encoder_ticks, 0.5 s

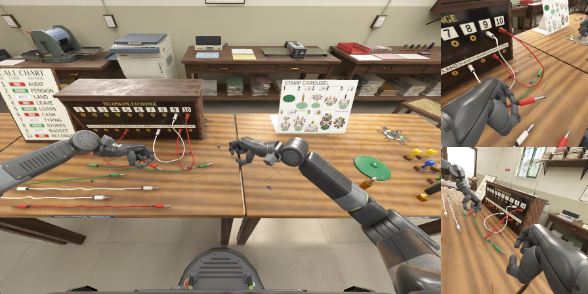R joints 35 42 -41 114 65 -46 15, 447 -50 154, 2 53 -85, 76 54 35, 7, tips 18 31 106, 18 63 108, 7 44 74, -10 40 66, -21 39 59. L joints 68 71 -82 92 117 -47 -6, 447 301 104, -29 -45 -84, -92 37 12, 0, tips 18 -38 106, 19 -54 107, 7 -45 63, -10 -43 56, -22 -42 51. Torso joints 319. Base. Head 0 46. Camera 83 2 610, 68 0 -73, 0 -100 0
2446,2523,1578,3347,2793,1527,2221,7,18,31,106,18,63,108,7,44,74,-10,40,66,-21,39,59,2816,2859,1114,3099,3378,1514,1984,0,18,-38,106,19,-54,107,7,-45,63,-10,-43,56,-22,-42,51,319,0,0,2048,2049,2569

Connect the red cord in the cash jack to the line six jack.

2446,2522,1578,3347,2792,1527,2222,7,18,31,106,18,63,107,7,44,74,-10,40,66,-21,39,59,2898,2961,1083,3313,2908,1517,2806,0,19,-51,99,22,-42,100,7,-45,64,-10,-43,56,-22,-42,50,319,0,0,2048,2049,2569
